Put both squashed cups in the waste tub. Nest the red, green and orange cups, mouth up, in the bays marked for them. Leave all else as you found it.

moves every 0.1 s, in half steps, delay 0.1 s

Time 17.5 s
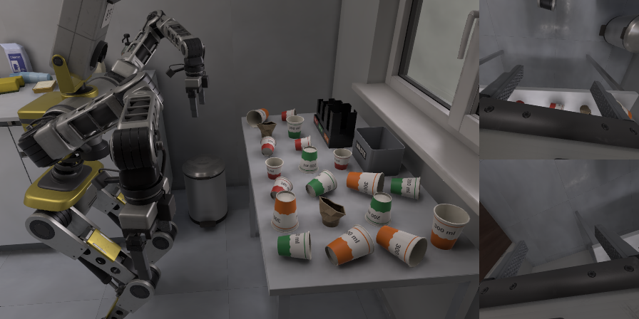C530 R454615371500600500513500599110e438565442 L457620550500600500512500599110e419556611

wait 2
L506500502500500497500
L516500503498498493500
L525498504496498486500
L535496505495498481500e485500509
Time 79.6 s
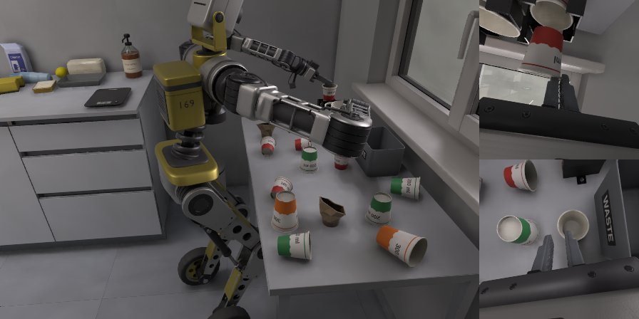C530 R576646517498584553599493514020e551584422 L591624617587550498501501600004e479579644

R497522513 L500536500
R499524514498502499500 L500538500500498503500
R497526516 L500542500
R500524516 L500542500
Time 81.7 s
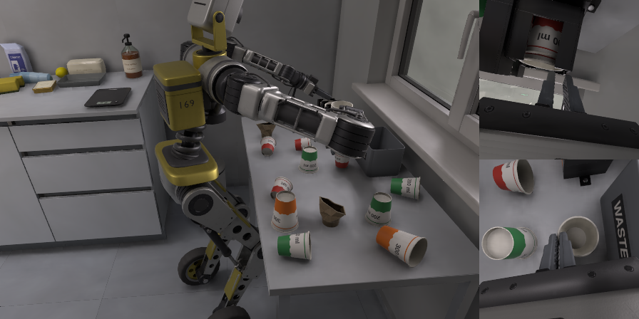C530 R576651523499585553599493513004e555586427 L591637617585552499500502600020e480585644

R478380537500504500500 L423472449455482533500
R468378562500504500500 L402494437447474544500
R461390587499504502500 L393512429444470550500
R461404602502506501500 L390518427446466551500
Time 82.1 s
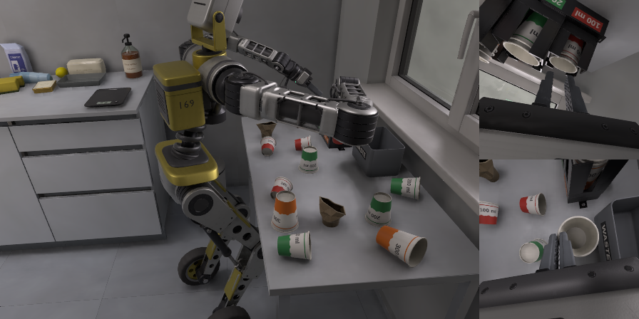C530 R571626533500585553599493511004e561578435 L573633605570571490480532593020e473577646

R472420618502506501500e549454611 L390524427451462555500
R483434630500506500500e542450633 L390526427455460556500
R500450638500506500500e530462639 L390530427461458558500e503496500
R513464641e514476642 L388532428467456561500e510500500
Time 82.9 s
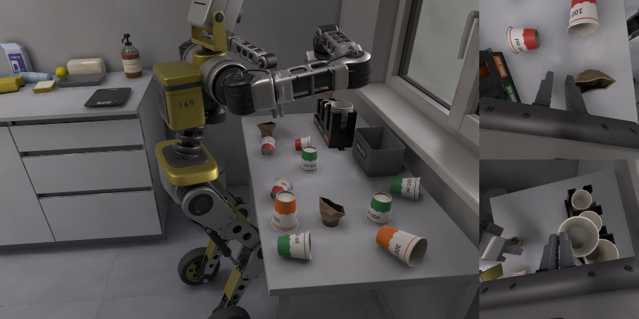C530 R570606585503585552600494504004e569567484 L529644577515594471411526538020e474577646

R550556604 L438538453494474536500
R545576585 L464532471498486522500
R531574551 L486518486498494509500
R517556521501502498500 L497506495499498502500
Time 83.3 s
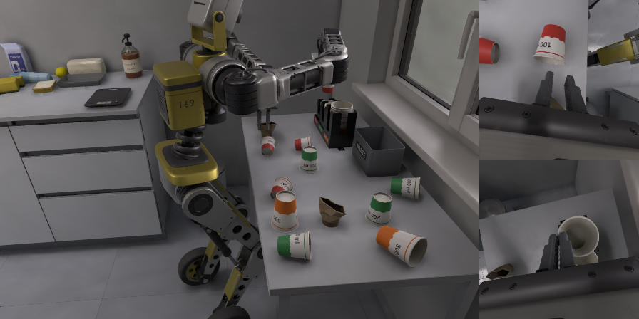C530 R579616608503585552600495503004e561574509 L516652566495594466402501518020e480582644

R509532505
L500500500
hold
hold
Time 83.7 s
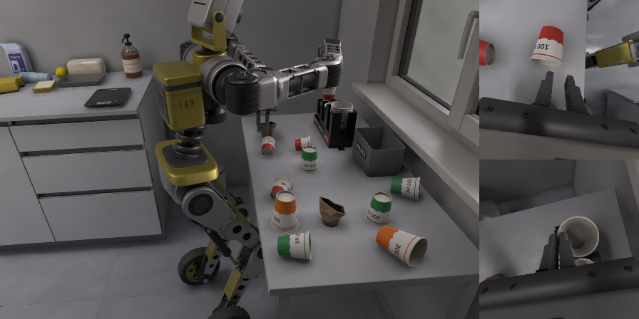C530 R581624611504585553600494502004e559578512 L515653566494594466402500517020e480583643

hold
hold
R500512497502500501500 L498508496500498500500
R500524497502502501500 L496516492
R501534498500502503500 L494522488500498500500e513506493
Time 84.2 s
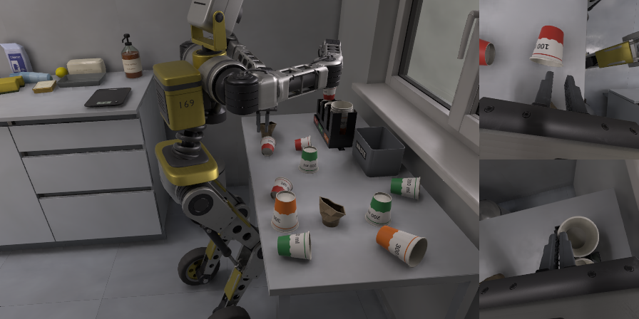C530 R581625611504585553600494503004e560579512 L515653565495594466401501517020e481583643

R500536500500502503500 L494526488500498500500
R500538500 L499528489
R500540500 L499528489
R500538500 L498526490
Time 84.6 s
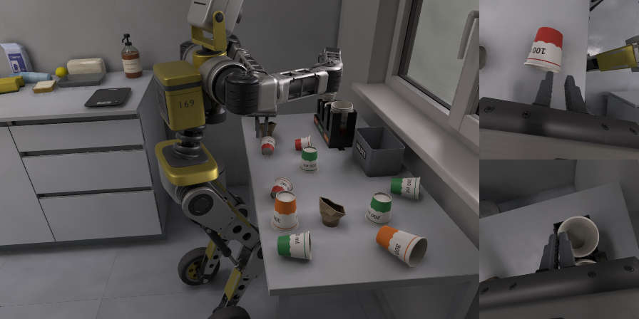C530 R581632610503584553600496501004e559583512 L514659563495594466401500516020e483586642

R499532502 L498522490
R500522500 L499516494
R500512500 L500510497
R501506498
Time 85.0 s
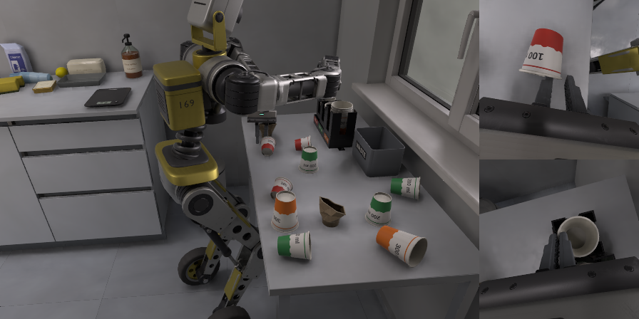C530 R581639610503584554600496501004e559587512 L514664561495594466401500516020e485589641

R500504500 L500502500
hold
hold
R500500500500500500510 L500500500500498500480
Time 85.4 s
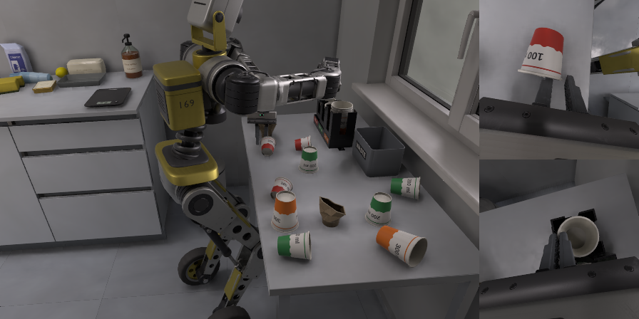C530 R581640610503584553600496501004e559587512 L514664561495594466401501516020e485589641

hold
hold
hold
hold
hold
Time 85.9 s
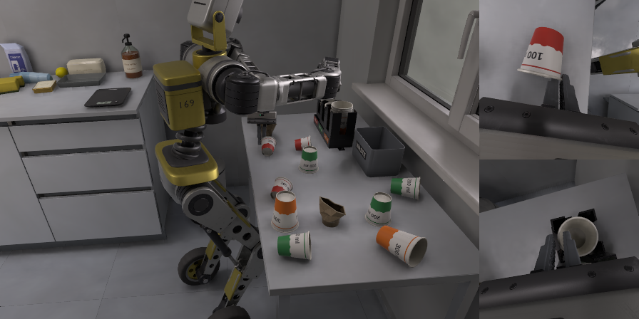C530 R581640610503584554600496501014e559587512 L514664561495594466401501515005e485589641

R500488500 L500492500
R499474494501496498506 L502478501503502500500
R496448473505480494500 L511452509507502498500
R490430446510460488500 L526430518512502494500
R487438418516440480500 L548420536524504489500
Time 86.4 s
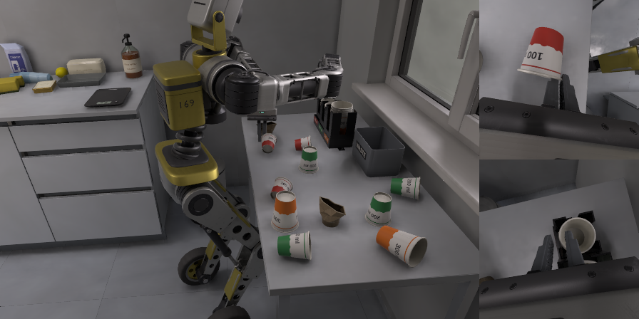C530 R581632607500583556599492511020e564583503 L515657562496595469401501516005e486584641

R482462401521428473500 L568422552535506485500e530430485
R480484397525426469500 L581426562542506483500e536426478
R479498398528428468500 L586430566547506484500e538430472
R478508403529430467500 L589434569548506482500e538438466
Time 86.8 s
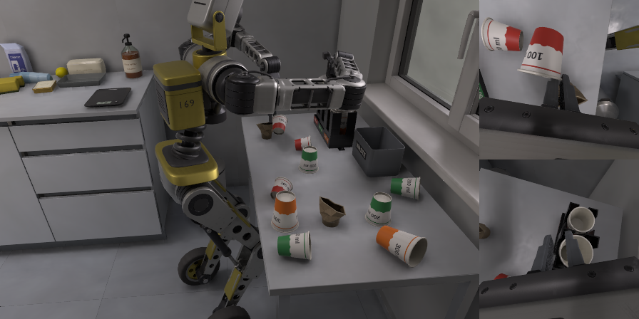C530 R578625589488576564583472549020e570586483 L528642572505599490402507520005e490572639

R478516406532434467500 L590438570551506482500
R479522411535440466500 L590440573551508482500
R479530414535444466500 L590442573551508484500
R480540420535448469500 L593446572552506486500
